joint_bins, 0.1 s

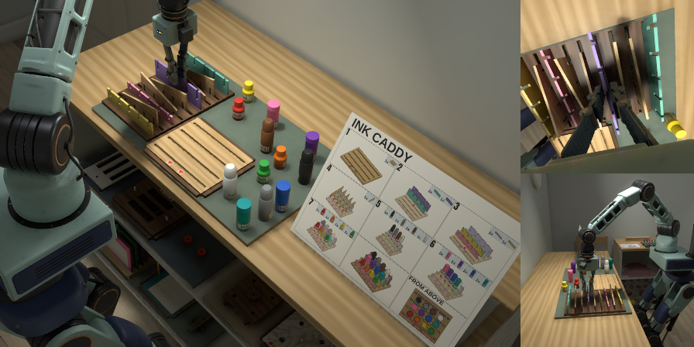R joints -38 49 -16 82 16 50 -73, 544 274 878, 0 1 -100, 100 1 0, 14. Torso joints 370. Base. Camera -274 -828 1910, 51 48 -71, 72 -69 5

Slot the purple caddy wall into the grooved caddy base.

128 128 128 128 128 128 128 1 128 128 128 128
